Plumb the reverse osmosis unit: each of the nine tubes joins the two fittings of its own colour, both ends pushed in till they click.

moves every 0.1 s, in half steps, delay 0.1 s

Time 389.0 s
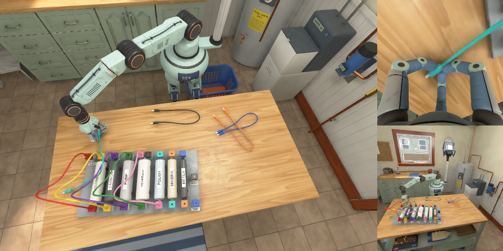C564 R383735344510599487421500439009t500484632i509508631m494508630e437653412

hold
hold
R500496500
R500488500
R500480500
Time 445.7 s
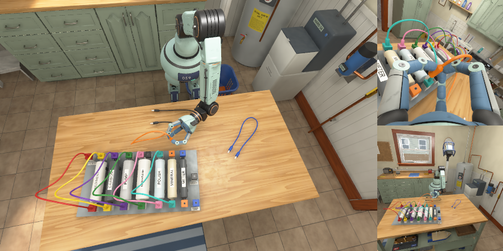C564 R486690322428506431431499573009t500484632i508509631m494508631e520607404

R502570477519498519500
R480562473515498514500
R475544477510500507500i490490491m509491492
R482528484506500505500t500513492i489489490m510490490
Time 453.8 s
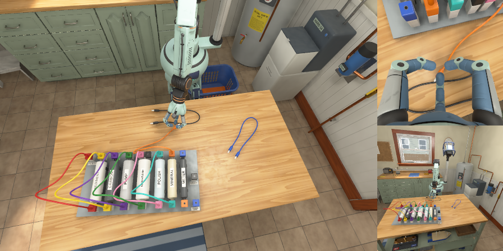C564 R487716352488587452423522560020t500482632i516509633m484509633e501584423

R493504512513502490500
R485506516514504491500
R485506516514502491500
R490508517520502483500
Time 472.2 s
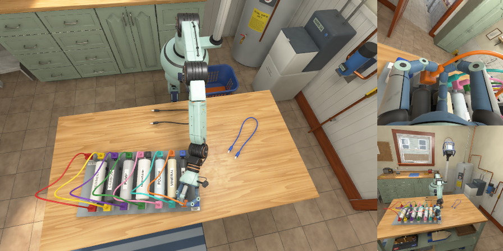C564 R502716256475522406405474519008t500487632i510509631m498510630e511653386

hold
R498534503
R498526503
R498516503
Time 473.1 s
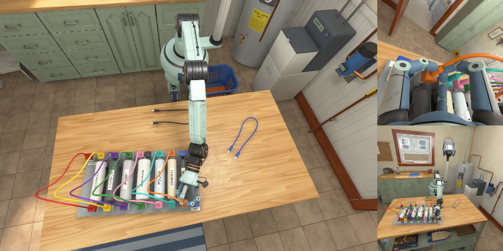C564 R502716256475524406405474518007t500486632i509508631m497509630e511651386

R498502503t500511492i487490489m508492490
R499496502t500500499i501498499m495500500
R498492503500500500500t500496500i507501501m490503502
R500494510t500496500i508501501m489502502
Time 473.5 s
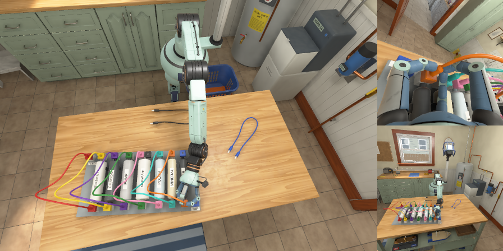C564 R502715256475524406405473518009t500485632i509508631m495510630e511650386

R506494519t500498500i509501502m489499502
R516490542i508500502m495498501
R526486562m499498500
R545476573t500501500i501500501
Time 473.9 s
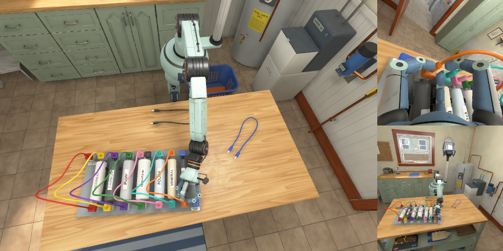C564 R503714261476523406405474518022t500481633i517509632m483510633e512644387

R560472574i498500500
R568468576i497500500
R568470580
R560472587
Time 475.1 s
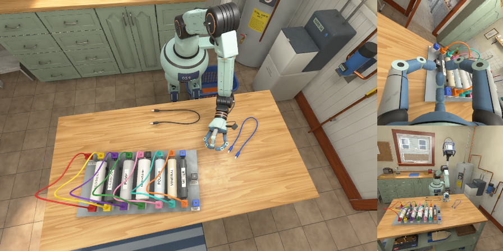C564 R536698317475524406405476519020t500482633i516509633m484509632e533605410

R531510518493528462500
R527510510491532456500
R524510508491532456500
R522512507489532457500
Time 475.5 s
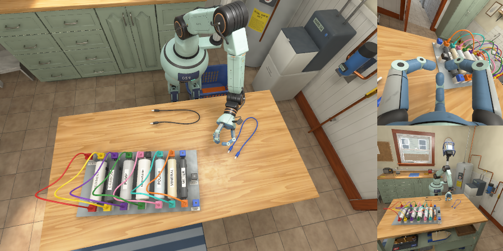C564 R544700323463528411409507540020t500482633i516509633m484509632e542607413

R524514505489532457500
R523514502488532456500
R524512501487532458500
R520512500487532460500
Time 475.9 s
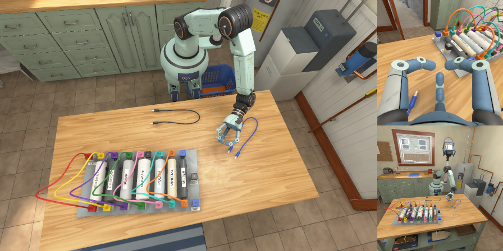C564 R548703324454534418425535556020t500482633i516509633m484509632e546609413

R520512500487534458500
R520512500487534458500
R520512500487534458500
R520512500488534459500
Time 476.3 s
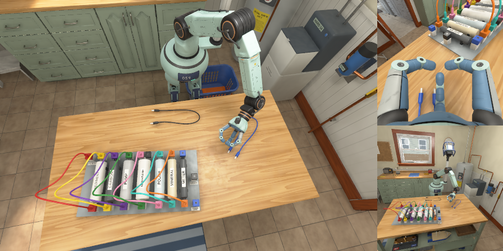C564 R553706324446542427456560567020t500482633i516509633m484509632e549613413

R520512500487534460500
R518512499487536460500
R518510499489536462500
R518510499489536462500
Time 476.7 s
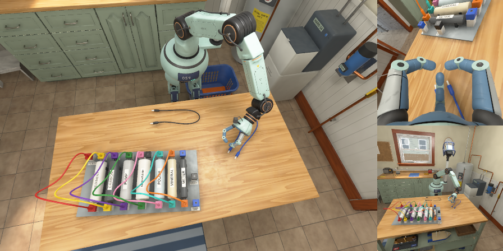C564 R557708325443553437495574567020t500482633i516509633m484509632e551616412

R517510500489536462500
R517510500490538460500
R518510499491538461500
R518512499490538463500
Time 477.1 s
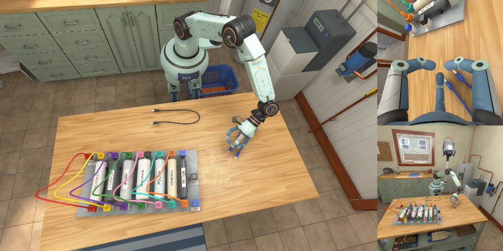C564 R561711325444565448535575557020t500482633i516509633m484509632e551618411

R517512500492538464500
R517512500492540464500
R517510497492542464500
R517510497495542464500
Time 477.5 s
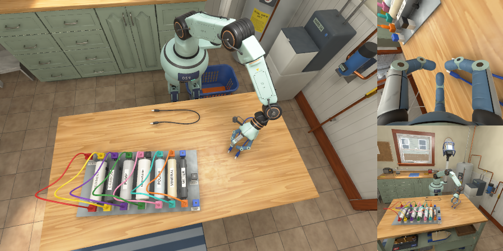C564 R565714325452578461572561533020t500482633i516509633m484509632e550620409

R517510500496540465500
R517512500496542465500
R516512499498542469500
R511508498500526480500
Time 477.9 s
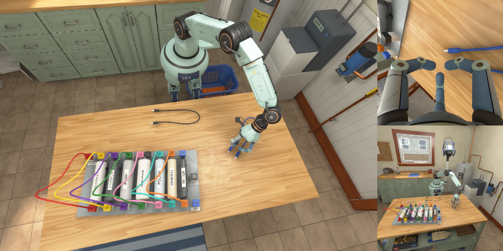C564 R569716325462588471590543509020t500482633i516509633m484509632e548621407

hold
hold
hold
hold
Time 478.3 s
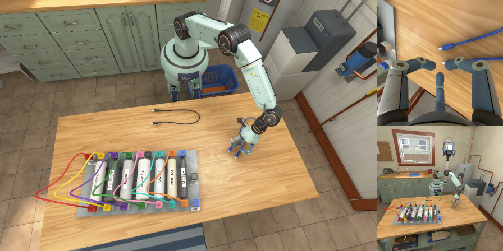C564 R571717325466591475594534499020t500482633i516509633m484509632e548623406

hold
R499500502
hold
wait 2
R507506498500520487500
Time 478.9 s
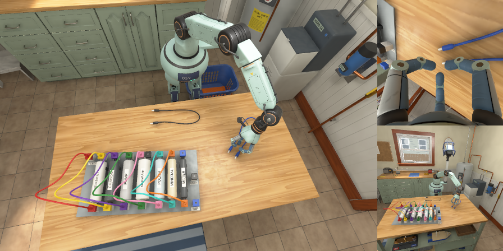C564 R570717326466591475594534499020t500482633i516509633m484509632e547622406

R514512498500538473500
R517514500501546468500
R517512500503546470500
R518512499505546469500
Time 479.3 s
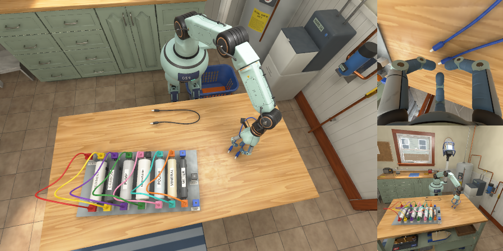C564 R574720326478596483595517473020t500482633i516509633m484509632e546624404

R518512499506544472500
R513508500504534478500
R507506500504522485500
R504502501503514490500
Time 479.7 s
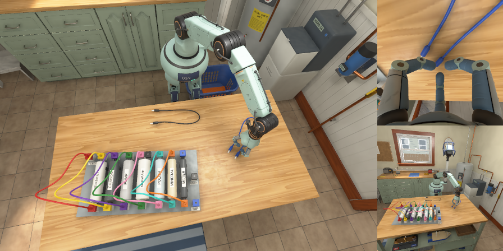C564 R577722326492599491585502447020t500482633i516509633m484509632e543626402

R503502500
R501500498501502498500
hold
hold
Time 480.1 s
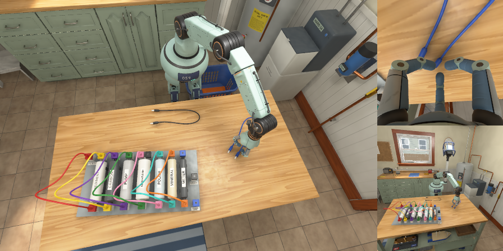C564 R578722326495600493583500443020t500482633i516509633m484509632e542627401

hold
R468514509500502500500t500497500i503501500m497502500
R441528516498504499500
R449538512498504499500
R470542507
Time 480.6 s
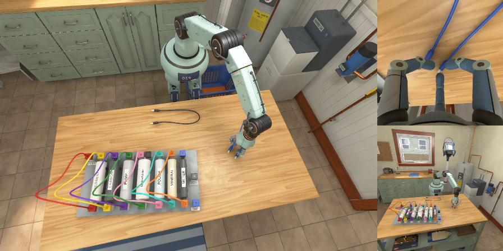C564 R572725327495600493582500442024t500480633i518510633m482510632e539623401

R489532504
R496514502
hold
hold
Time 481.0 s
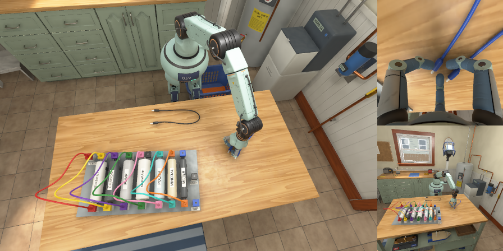C564 R568732328495600493581500442026t500479633i519510633m481511633e538624400

R500500500
hold
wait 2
R500504500
R498508499
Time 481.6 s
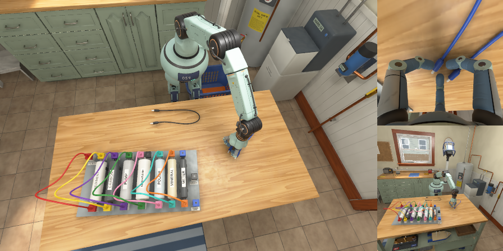C564 R567732328495600493581500442026t500479633i519510633m481511633e538624400

R498510499
R498510499
R499510502
R499510502
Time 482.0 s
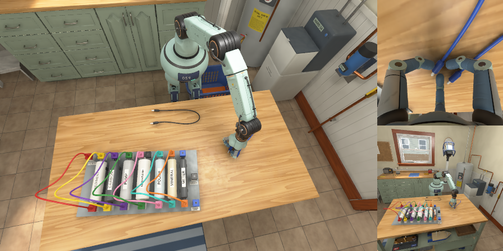C564 R567734328495600493581500442026t500479633i519510633m481511633e538625399

R500508500
R501508498
R500506500
R500500500i500501500
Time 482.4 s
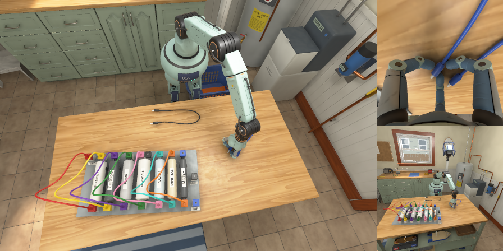C564 R567736328495600493581500442026t500479633i518510632m481511633e538627399

hold
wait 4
Rt500501500i499499500m501500500
Rt500505500i496498500m504498500
hold
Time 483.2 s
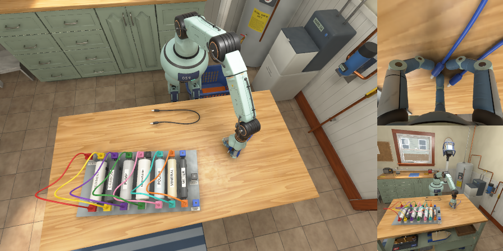C564 R567736328495600493581500442025t500480633i518510633m482511633e538626399

Rt500504500i496498500m504497500
Rt500499500i500499500m501499500
R500502500t500504497i493495495m507496495
Rt500510493i487492490m513492490
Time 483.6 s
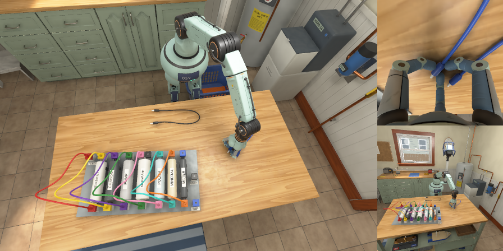C564 R567735328495600493581500442019t500482633i515509633m484509633e538626399

Rt500513491i484490487m515491487
Rt500513492i485490489m513491490
Rt500513492
Rt500510495i493492494m504493496
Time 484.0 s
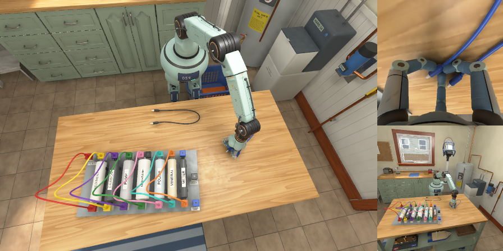C564 R567736328495600493581500442010t500483632i509508630m494509628e538627399

Ri493492494m504493496
R500502500t500511494m504492496
Ri492492494
hold
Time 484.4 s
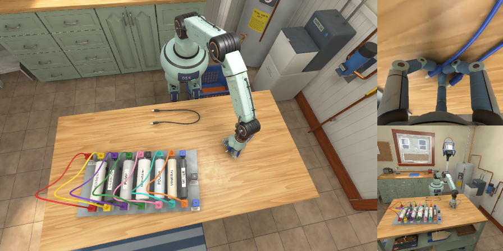C564 R567736328495600493581500442010t500483632i508508630m494509629e538627399

R500502500
hold
hold
Rt500512493i491491492m506491494
R500498500t500513493i490491492m507491493
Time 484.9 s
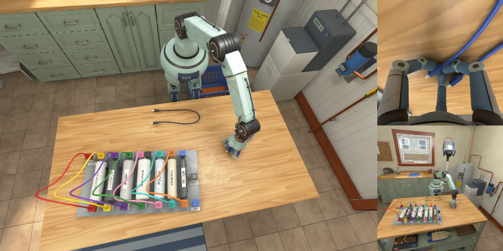C564 R567736328495600493581500442009t500483632i508508630m494509629e538627399

R500492500t500514492i489490490m508490492
R500484500t500515491i488490489m509490491
R500476500m509489491
R500470500t500512493i491492493m505491494
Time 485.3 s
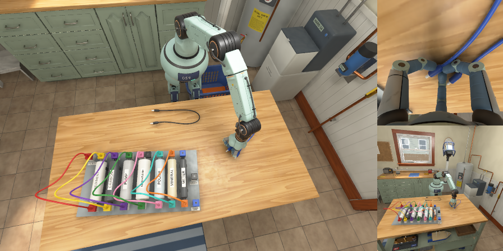C564 R567734328495600493581500442009t500484633i508508631m494509630e538626399

R500466500502502501500
R500472500
R500486500i491491493
hold
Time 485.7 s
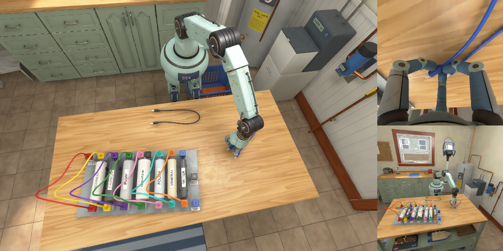C564 R567728328494600493581500441009t500484633i508508631m494509630e537622401

hold
R501468508496486505500
R503430520492470511500
R503396530485458516500t500513493i490491492m507491493
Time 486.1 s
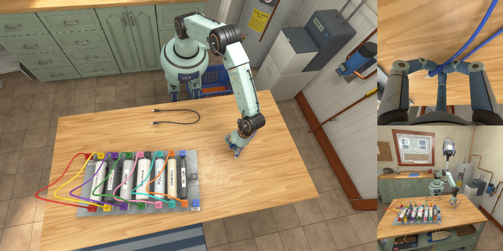C564 R567723329493599491585501447009t500484633i508508631m494509630e537620402

R504378535483450520500t500513492i490490491m507490492
R504370535483448523500t500515491i488489489m509489491
R503368537483448523500t500516489i486488487m511488489
R503372537481450523500t500516490
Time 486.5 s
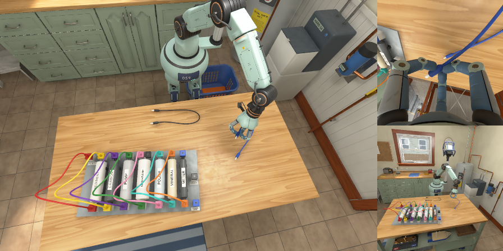C564 R568696336485595473598510480009t500484633i508508631m494509630e536599416

R503370537478450523500
R503370537478450523500
R504370535476450522500t500515491i488489489m509489491
R502370534475452524500t500513492i489490491m507490492
